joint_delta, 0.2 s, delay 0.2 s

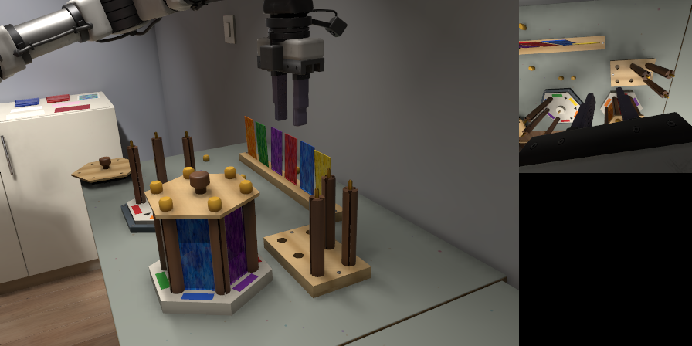R joints -29 105 87 82 75 96 107, 795 -134 218, -1 1 -100, 31 -95 -1, 38. Torso joints 624. Base. Camera 551 -798 388, 25 90 -35, 96 -29 -5

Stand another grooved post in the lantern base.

R634478537388522483454500 B500500500
